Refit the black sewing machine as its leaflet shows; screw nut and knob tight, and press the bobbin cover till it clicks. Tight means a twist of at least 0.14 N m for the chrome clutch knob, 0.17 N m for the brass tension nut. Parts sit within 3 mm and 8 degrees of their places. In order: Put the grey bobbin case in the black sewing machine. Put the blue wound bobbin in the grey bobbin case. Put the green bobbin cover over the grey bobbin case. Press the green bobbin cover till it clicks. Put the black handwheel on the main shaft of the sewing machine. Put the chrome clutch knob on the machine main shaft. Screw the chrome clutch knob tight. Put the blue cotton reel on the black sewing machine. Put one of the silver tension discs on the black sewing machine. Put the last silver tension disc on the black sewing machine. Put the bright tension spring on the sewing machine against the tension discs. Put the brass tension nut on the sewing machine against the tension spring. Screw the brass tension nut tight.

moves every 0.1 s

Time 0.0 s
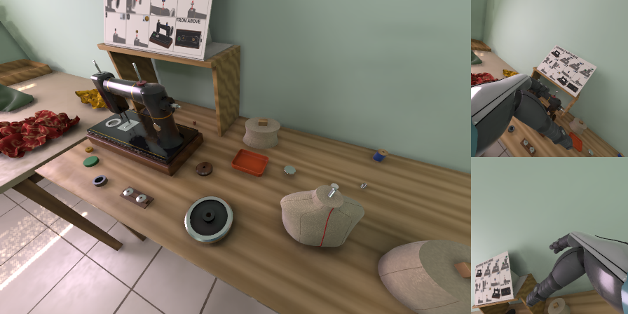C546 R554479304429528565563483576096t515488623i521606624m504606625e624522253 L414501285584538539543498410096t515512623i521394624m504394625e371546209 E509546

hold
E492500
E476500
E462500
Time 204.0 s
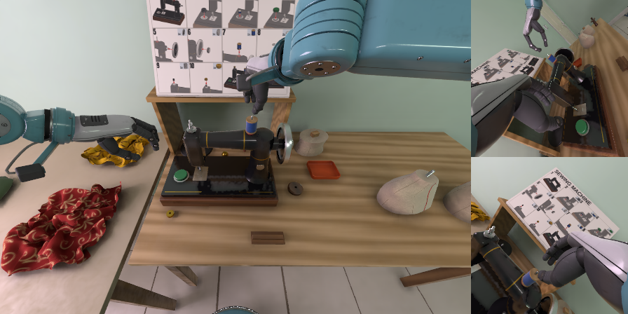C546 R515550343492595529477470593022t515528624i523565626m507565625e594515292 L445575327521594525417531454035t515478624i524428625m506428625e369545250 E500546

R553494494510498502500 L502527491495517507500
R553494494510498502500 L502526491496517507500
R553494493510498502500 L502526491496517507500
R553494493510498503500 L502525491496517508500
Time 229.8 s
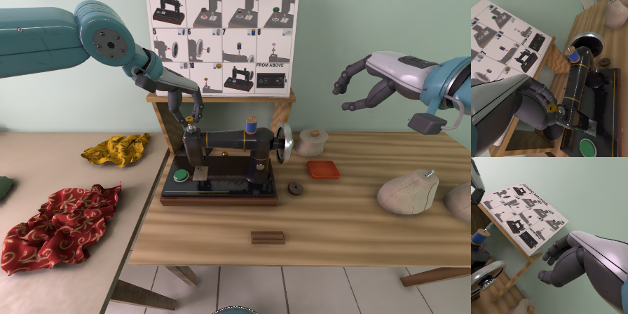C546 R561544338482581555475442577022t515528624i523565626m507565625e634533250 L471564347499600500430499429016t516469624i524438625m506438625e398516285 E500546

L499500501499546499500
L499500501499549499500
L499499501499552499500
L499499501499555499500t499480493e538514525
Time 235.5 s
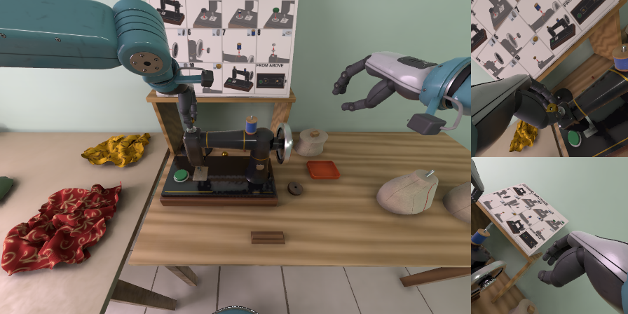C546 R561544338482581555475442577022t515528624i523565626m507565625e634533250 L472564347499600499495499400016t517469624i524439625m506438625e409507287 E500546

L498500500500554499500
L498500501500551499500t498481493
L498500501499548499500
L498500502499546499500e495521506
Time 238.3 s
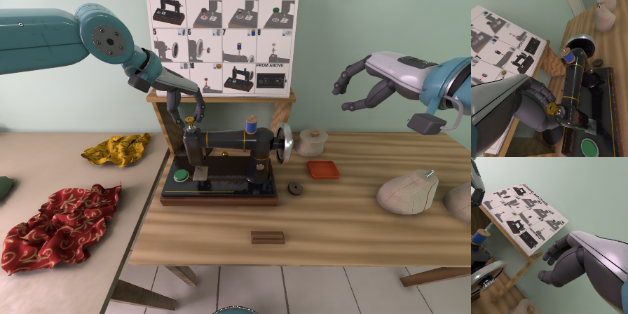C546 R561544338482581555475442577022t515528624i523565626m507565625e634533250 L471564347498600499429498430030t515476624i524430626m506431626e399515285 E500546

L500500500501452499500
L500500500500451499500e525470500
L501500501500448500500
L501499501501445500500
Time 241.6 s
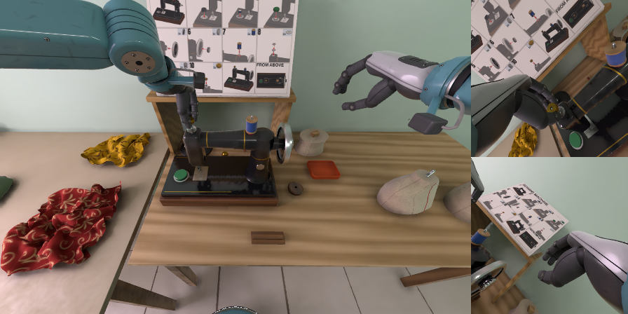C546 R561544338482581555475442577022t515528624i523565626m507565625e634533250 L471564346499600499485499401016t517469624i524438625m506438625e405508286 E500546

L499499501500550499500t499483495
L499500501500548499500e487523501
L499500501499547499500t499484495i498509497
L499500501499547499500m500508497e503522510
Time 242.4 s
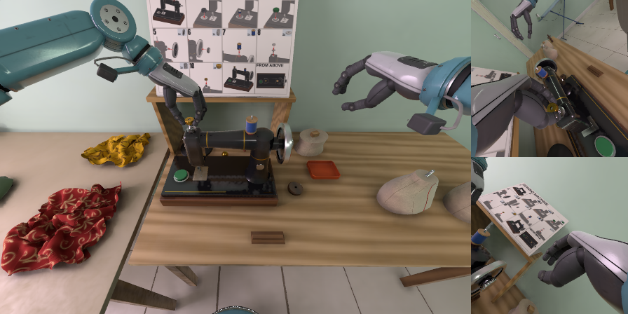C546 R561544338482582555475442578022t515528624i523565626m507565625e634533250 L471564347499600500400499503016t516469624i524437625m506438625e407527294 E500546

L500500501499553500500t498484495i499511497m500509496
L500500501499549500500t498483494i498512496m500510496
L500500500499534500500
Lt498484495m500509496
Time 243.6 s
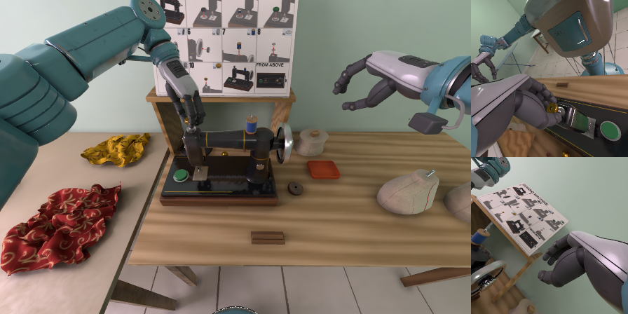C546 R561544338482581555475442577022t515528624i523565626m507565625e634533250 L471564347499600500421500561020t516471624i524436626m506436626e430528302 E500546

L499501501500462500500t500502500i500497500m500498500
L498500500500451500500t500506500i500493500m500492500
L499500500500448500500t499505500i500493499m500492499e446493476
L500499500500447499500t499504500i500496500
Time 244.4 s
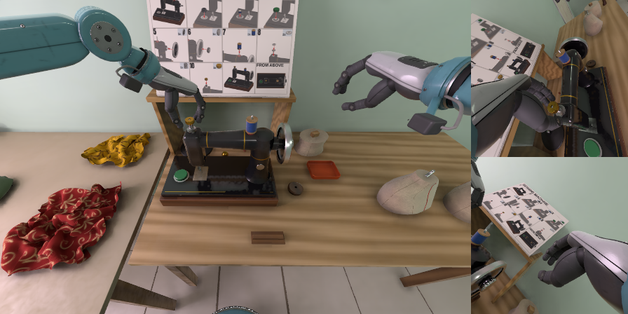C546 R561544338482581555475442577022t515528624i523565626m507565625e634533250 L471564347498600500422499438034t515477624i524428625m506428625e398519286 E500546

L499500499500453499500
L499500499500451499500e515470496
L499499499500449500500
L500499499501448501500
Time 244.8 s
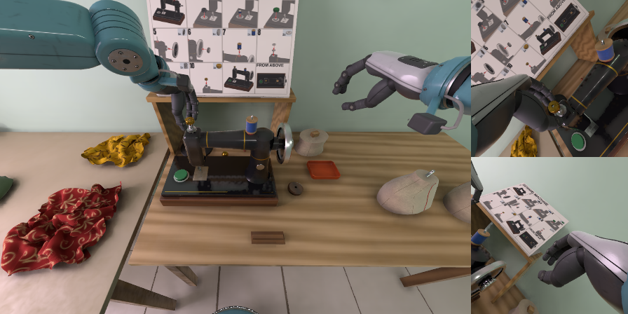C546 R561544338482581555475442577022t515528624i523565626m507565625e634533250 L470564347500600499489499401034t515478624i524428625m506428625e404507284 E500546

L500500499501448501500
L500500500501460500500e533487509
L500499500500480500500
L500500499
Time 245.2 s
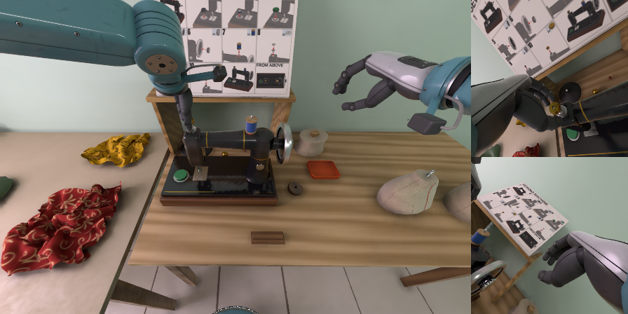C546 R561544338482581555475442577022t515528624i523565626m507565625e634533250 L470564346500600500534500406034t515478624i524428625m506428625e415501287 E500546

hold
hold
L501500500500501500500t500497500i500504500m500503500
L500500500500502500500t500495500i500505500m500505500
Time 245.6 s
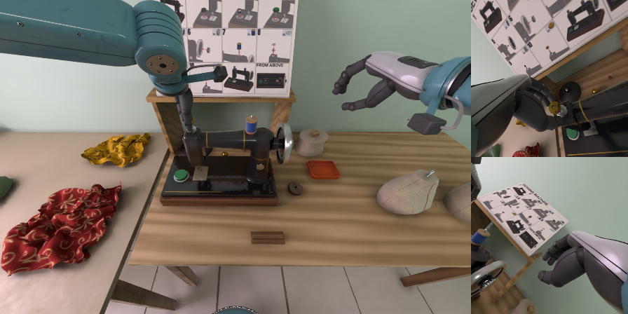C546 R561544338482581555475442577022t515528624i523565626m507565625e634533250 L470564346500600500533500406031t515476624i524430626m506430625e416501287 E500546

L500500500500502500500i500505500
L500500500500502500500t500496500i500506500m500505500
Lt500496500i500505500m500505500
L500500500500502500500t500496500i500506500m500505500
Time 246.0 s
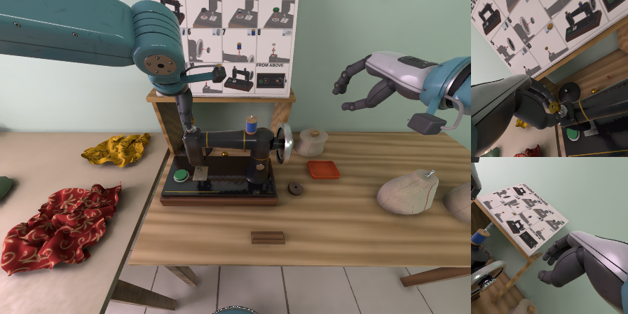C546 R561544338482581555475442577022t515528624i523565626m507565625e634533250 L470564346499600500531500405021t515472625i524435626m506436625e415501287 E500546

L501500497t500501500i500501500m500505500
L502500494500503500500m500505500
L502500492500507500500m500505500
L503500493499512500500t500492499i499509498m500503499
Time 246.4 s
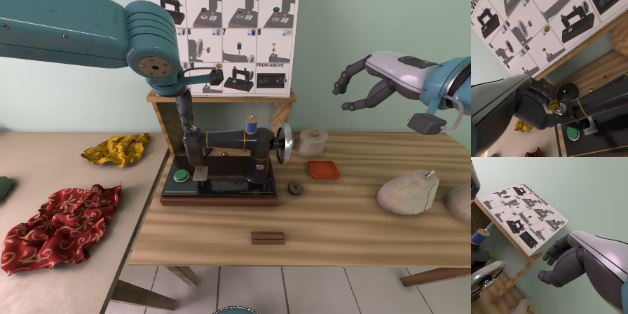C546 R561544338482582555475442578022t515528624i523565626m507565625e634533250 L470564345499600500524500403023t515472624i525430627m506439626e413501286 E500546

L503501494499517500500t501479494i497517495m500509495
L503501496499521499500t503469488i496524493m499514492e484505494
L504500495499522499500t503474488i496526492m499514492
L504498496500522499500i496528491m500511495
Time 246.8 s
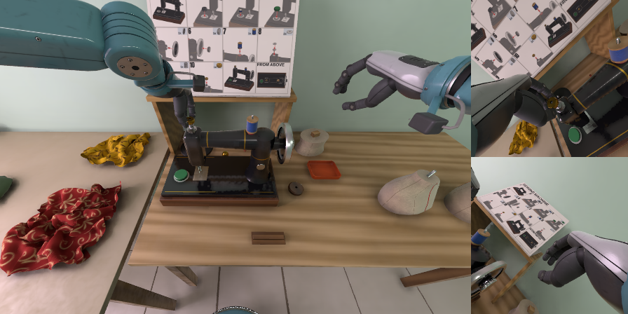C546 R561543338482582555475442578022t515528624i523565626m507565625e635533250 L470565344499600499497499400003t513458621i526430627m505450620e407503284 E500546

L504497497500523499500i495530490m500504499
L504496497500523499500t506481491i494530489m500501500
L504496496500523499500t507482491i494527491
L504496495500524499500t507484493i494526492m500499501
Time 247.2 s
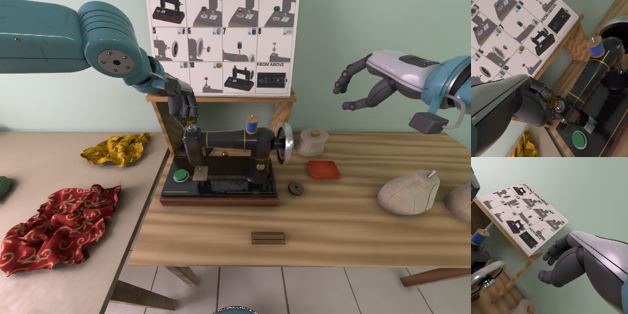C546 R561544338482582555475442578022t515528624i523565626m507565625e634533250 L469565344499600499467499406002t513457621i526430627m505450621e401508282 E500546

L503496495501524499500t507485493e489508496
L503497495501524499500t507487494i495526492m500498501
L503497495500523499500t506488495i497526492m501497502
L503497495499523499500
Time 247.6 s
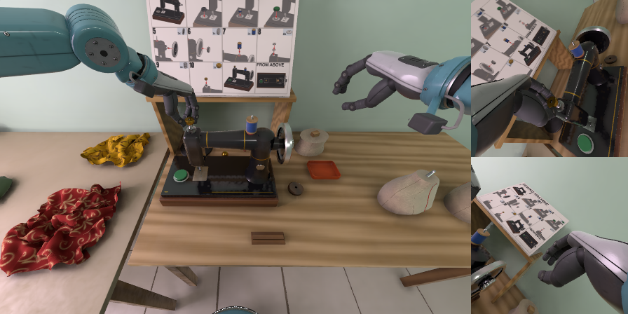C546 R561544338482582555475442578022t515528624i523565626m507565625e634533250 L468565345499600499440499420004t516458621i525428628m505450622e397513281 E500546

L503497495500524499500t504489495i497526492m501496502
L503496496500524499500t503489496
L502496495500523499500
L502496495500522499500
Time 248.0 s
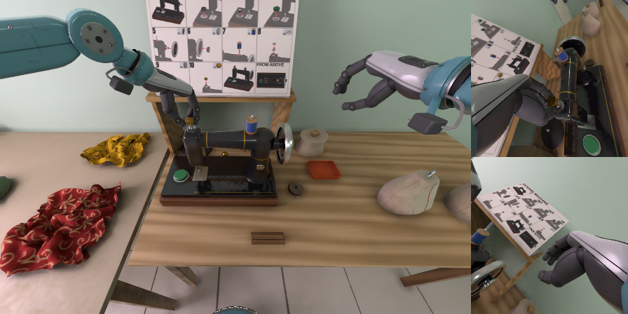C546 R561544338482582555475442578022t515528624i523565626m507565625e634533250 L468565346499600500418499442005t518458622i524427628m506449622e396518283 E500546

L502496494500515499500t500487494
hold
Lt501486493m500502498
Lm500503498
Lt502486493i498527492
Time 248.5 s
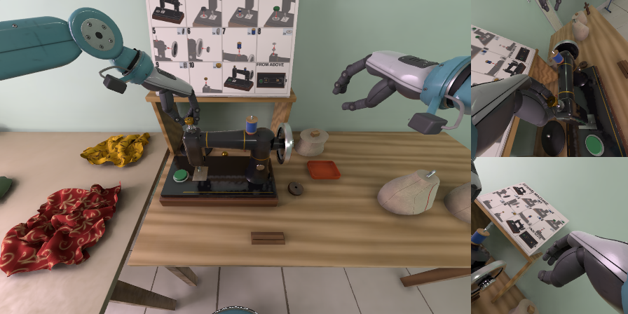C546 R561544338482582555475442578022t515528624i523565626m507565625e634533250 L468565346499600500414499449003t516457621i523427627m506451620e396521284 E500546

L505496494t501493497i500514497m500501500
L510496497t501500500i500499500m500499501
L511496498500501499500t501500500i499498500m500497501
L510496498500500499500t501500500i499497500m500496501e504495502
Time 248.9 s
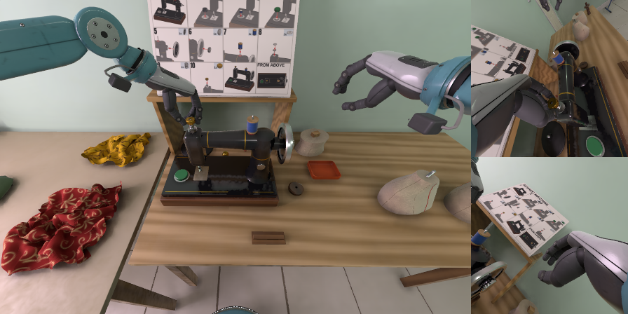C546 R561544338482582555475442577022t515528624i523565626m507565625e635533250 L470565347499600500414499449007t515462622i523427627m505452620e398521286 E500546

L508497498500490499500t501499499i499497500m500494501e501490497
L506498498500473500500t501499499i500497500m501493502e501480493
L505498497500461500500t501507500i500496499m501484503e503472490
L504498497500456500500t502512501i501500498m501479504
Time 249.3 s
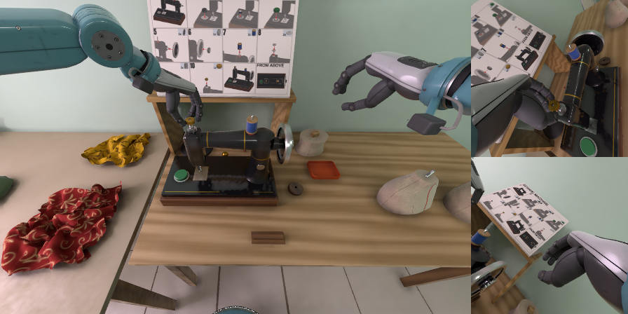C546 R561544338482582555475442577022t515528624i523565626m507565625e634533250 L470564347499600499442499419021t515468623i523423627m506441622e399513284 E500546

L503499498500454500500t502514502i501504499m501476504
L501500500501452500500t500509501i501505499m501483502
L499500500501452500500t500503501m500497501e531476505
L499499499501451501500m500505500
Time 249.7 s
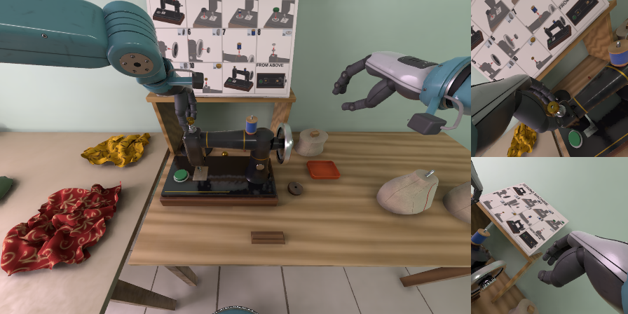C546 R561544338482582555475442577022t515528624i523565626m507565625e634533250 L470564347500600499497499400039t515479624i524428626m507422625e408503284 E500546

L499498499501460501500t500499500i500501500
L500499499501479501500
hold
L499500500500499500500
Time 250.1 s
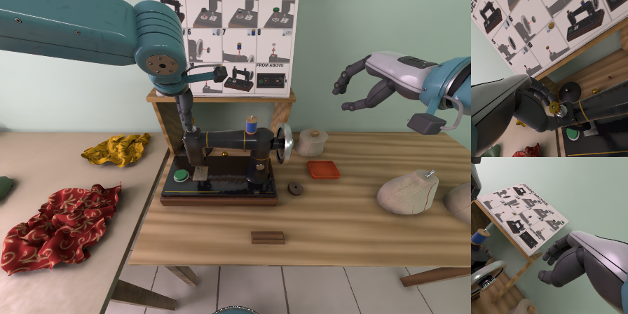C546 R561544338482582555475442577022t515528624i523565626m507565625e634533250 L470564346500600500533500406034t516478624i524428626m507428625e417500287 E500546

L500500500
hold
Lt499499500i500503500m500501500
L500500500500501500500t499496500i500506500m500504500
hold
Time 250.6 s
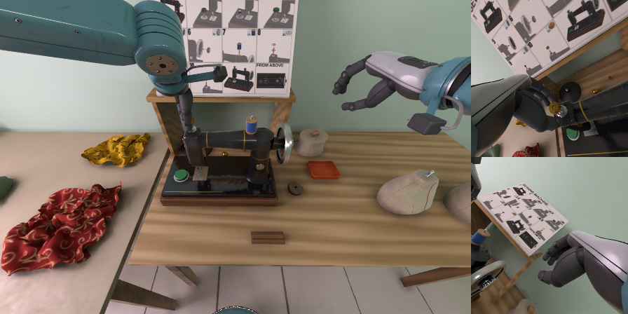C546 R561544338482581555475442577022t515528624i523565626m507565625e634533250 L470564346500600500533500406031t515477624i524431626m507430625e416500287 E500546

L500500500500502500500t500496500i500506500m500504500
Lt500496500i500506500m500504500
L500500500500502500500t500496500i500506500m500504500
Lt500496500i500501499m500504500
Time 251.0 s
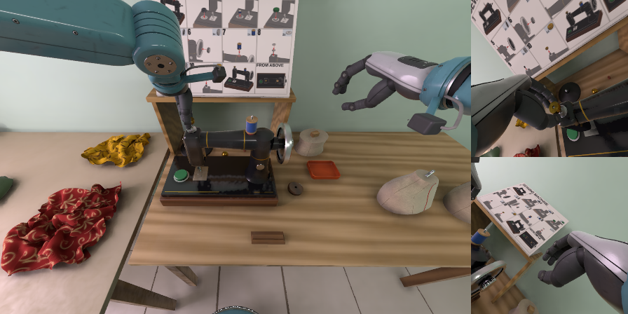C546 R561544338482581555475442577022t515528624i523565626m507565625e634533250 L470564346500600500531500405021t515472624i524437626m507435625e416500286 E500546

L501500496500502500500t500501500i499500499m500504500
L502500493500503500500m500504500
L503500493500507500500m500504500
L503500493499511500500t501496499i499505499m500501499e491499495
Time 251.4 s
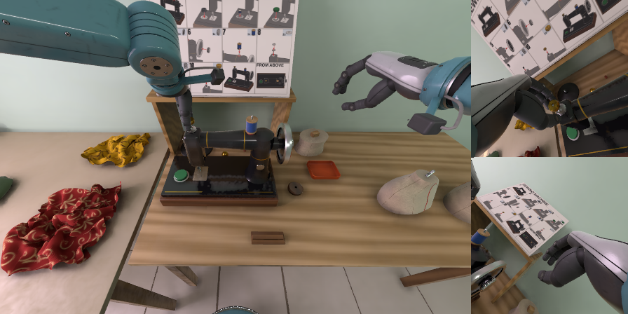C546 R561544338482582555475442578022t515528624i523565626m507565625e634533250 L470564345499600500526500403023t515473624i524431626m507438626e414500286 E500546

L503500495499516500500t502483496i498512497m499507497e487501494
L503501496499520500500t503472490i497520494m499514493e484505495
L503501496499522500500t503471488i497523493m499516493e481508495
L503500496500523499500t503477489i498524492e482509495
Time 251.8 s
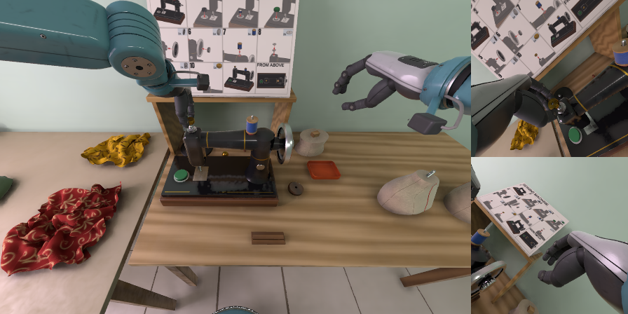C546 R561544338482582555475442577022t515528624i523565626m507565625e635533250 L470565344499600499501499400007t514459621i524429627m506445622e408502283 E500546

L504498496500523499500i497527491m500507497
L504497497500523499500t505481491i497528491m500500501
L504496497500523499500i496529490
L503496497500523499500
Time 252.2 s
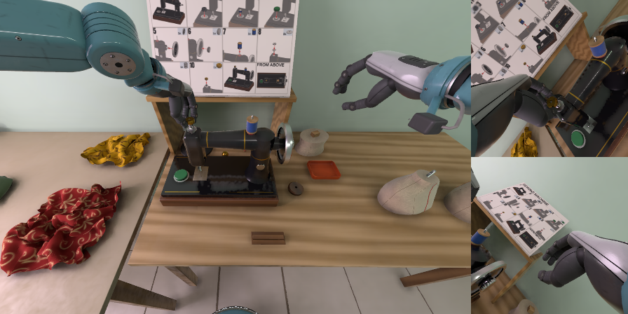C546 R561544338482582555475442578022t515528624i523565626m507565625e635533250 L469565344499600499471499404004t515458621i525428627m505450621e402506282 E500546

L503496497500523499500i496528491m501499501
L504496497501524499500i496529490
L504495496501524498500
L504495496500524498500e493511500
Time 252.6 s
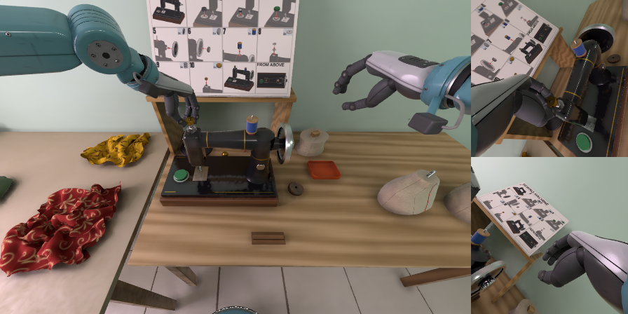C546 R561544338482582555475442578022t515528624i523565626m507565625e635533250 L469565345498600499446499416002t515457620i524428627m506450621e397512281 E500546

L503495495500523499500i497525492m500503497
L503495495501523499500
L503495495500524499500
L503495495500523499500
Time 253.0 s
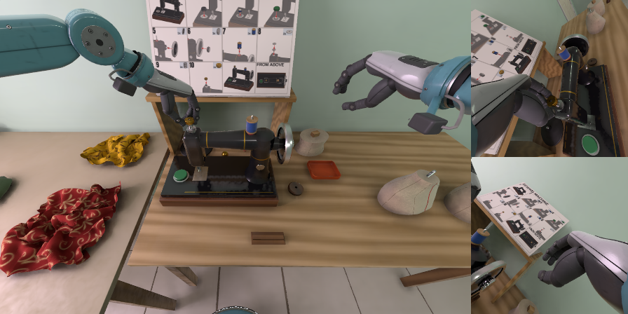C546 R561544338482582555475442578022t515528624i523565626m507565625e634533250 L468565346499600499421499439002t516457620i522427627m506451620e396517283 E500546

L503495494500516499500
hold
hold
hold
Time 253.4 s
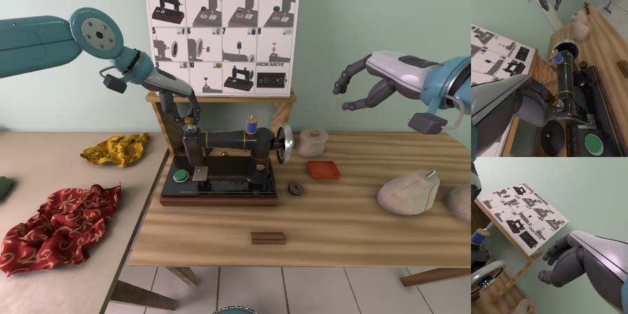C546 R561544338482582555475442578022t515528624i523565626m507565625e634533249 L468565346499600499414499449002t516457620i522427627m506451619e397519284 E500546

L508495495t501490496i500515497m500501500
L512495498500501499500t500499500i500502500m500501500
L512495498t500500499i500499500m500499500
L510496498500498499500t501499499i500497500m500497500
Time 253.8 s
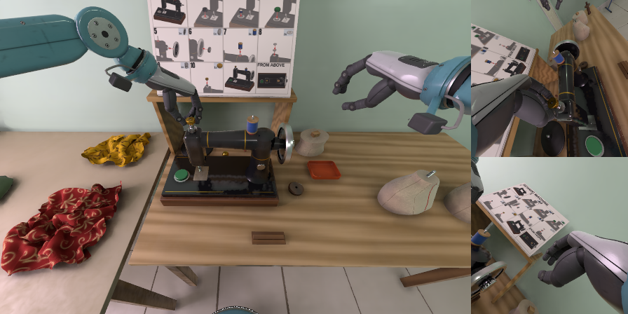C546 R561544338482582555475442577022t515528624i523565626m507565625e635533250 L470565347499600499414499448006t515462622i522428627m505453619e399519286 E500546

L507497497500482500500t501498499i500496500m500495501e500483493
L506497497501466500500t501498499i500496500m501494502
L505497497501457500500t501507500i500494499m501484504
L505498498501455499500t502512501i501498499m501479505
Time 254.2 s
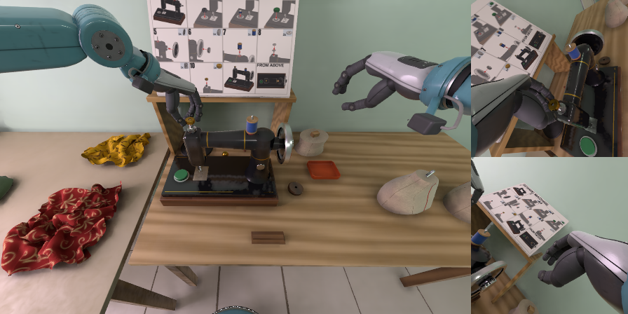C546 R561544338482582555475442577022t515528624i523565626m507565625e635533250 L470565347499600499442498418016t514466622i522423626m506447620e399511283 E500546

L504499498501453500500t502514501i501502499m501475505e524470499
L501499499501452501500t501510502i501505500m501479504e531472503
L499499500501452501500t500504501i501506500m500495502
L499499499501454500500t499500501m500504501e539481507
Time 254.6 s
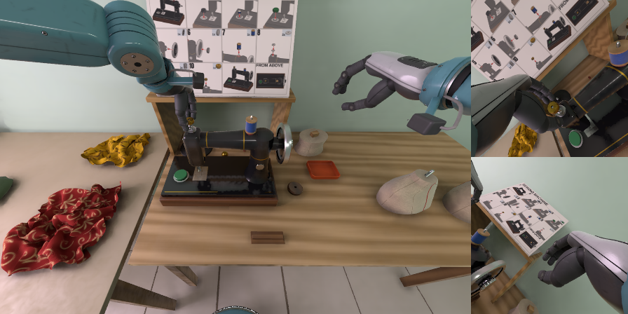C546 R561544338482581555475442577022t515528624i523565626m507565625e634533250 L470564347500600499506499400041t516479624i524426626m507421626e411500284 E500546

L499499499501469500500
L499499500501487501500
Lt500499500
L500500500
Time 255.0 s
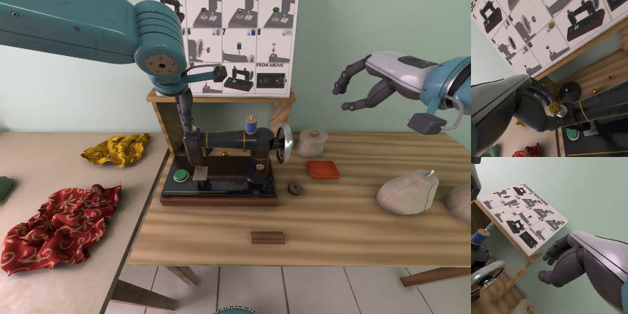C546 R561544338482582555475442577022t515528624i523565626m507565625e634533250 L470564346500600500534500406035t515478625i524428626m507428626e418497285 E500546

hold
Lt500495500i500506500m500506500
hold
L500500500500501500500t500495500i500506500m500506500
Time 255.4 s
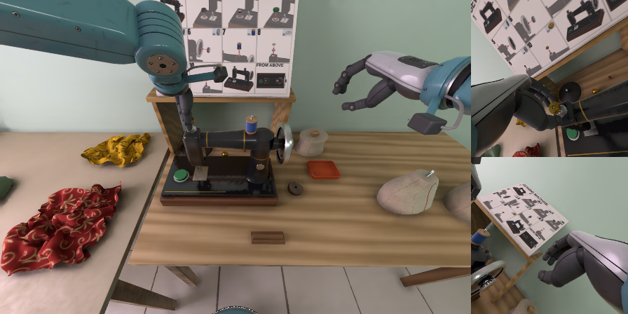C546 R561544338482581555475442577022t515528624i523565626m507565625e634533250 L470564346499600500533500406027t515475624i524433626m507432626e418497285 E500546

L500500500500502500500t500495500i500507500m500506500
L500500500500502500500t500496500i500506500m500506500
L500500500500502500500t500498500i500502499m500506499
L500500498i499503499
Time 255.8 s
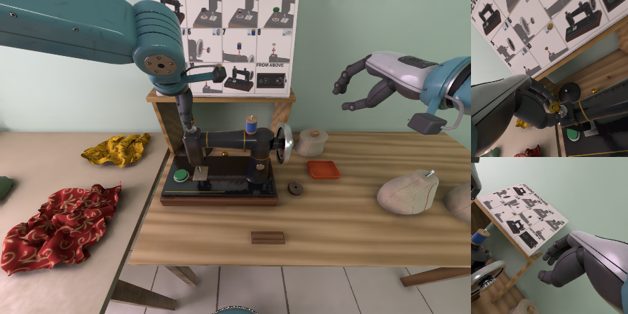C546 R561544338482581555475442577022t515528624i523565626m507565625e634533250 L470564346499600500531500405019t515472625i524436626m507438626e417497285 E500546

L501500495500502500500t501488496i498509497m499505497
L502500493500504500500t502476491i497516495m499509495
L503500492499509500500t503469486i496522492m499514493
L504499493499515499500t503473488i496525491m499512494
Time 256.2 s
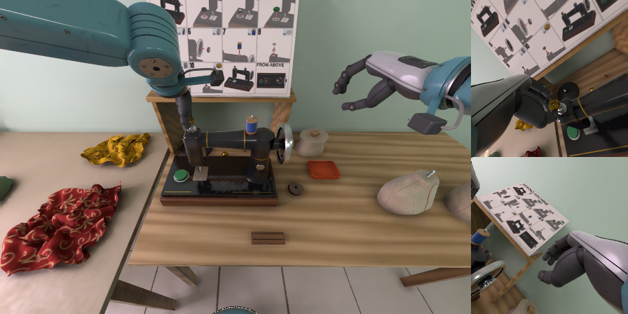C546 R561544338482582555475442578022t515528624i523565626m507565625e634533250 L470565344499600499525500403006t514461621i524432627m506447622e415497284 E500546

L505497496500519499500t505480491i496529489m500506497
L505496497501522499500t506482493m500500501
L505496497500523499500i497529489m500499501
L505496496500523499500t504482492i499526491m500499501e483506494
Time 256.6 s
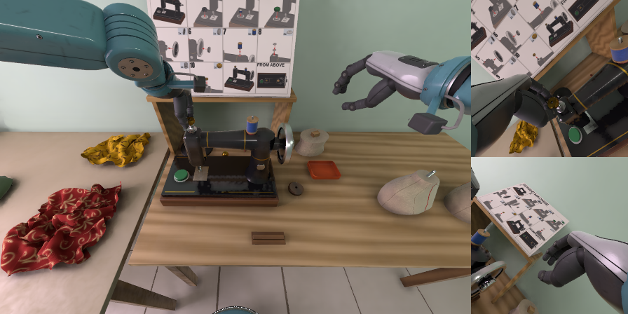C546 R561544338482582555475442578022t515528624i523565626m507565625e635533250 L470565344499600499498499400004t515460621i521431627m506451620e408501283 E500546

L505496496500523499500t503483493m500499501e485507495
L506496495501524499500t504483492i499525492m500503498e485508495
L506496495501524499500t504485493i498524492m500503498
L504495495500524499500t505487494i497524493m500501499
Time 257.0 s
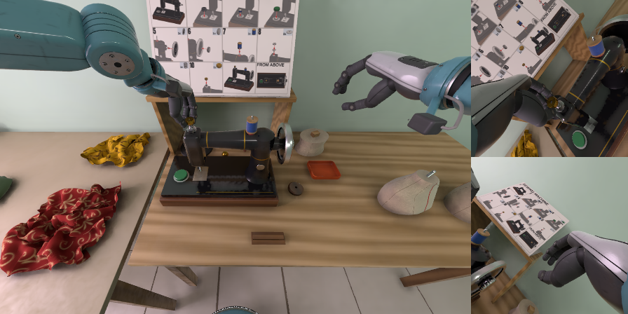C546 R561544338482582555475442578022t515528624i523565626m507565625e634533250 L469565344498600499471499404002t513457621i524430627m506450621e402505281 E500546

L504495495500524498500i497524493
L504495495501524498500t504488495i496524493
L503495496501523499500
L503495496500523499500
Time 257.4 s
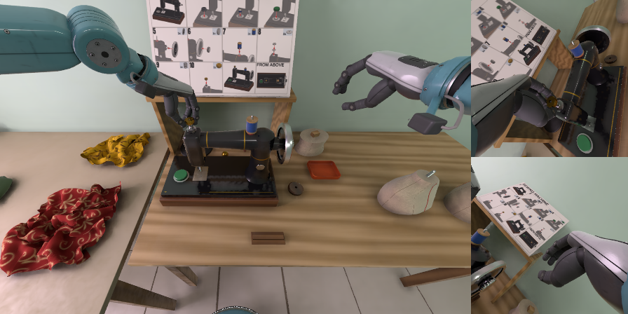C546 R561544338482582555475442578022t515528624i523565626m507565625e634533250 L469565345498600499440498420003t515458621i525429628m505451620e398511281 E500546

L503495496500524499500
L503495496500524498500t501488495m500498501
L502495495500523499500e499511504
L502495494501519499500t502487494m500499500e500507503
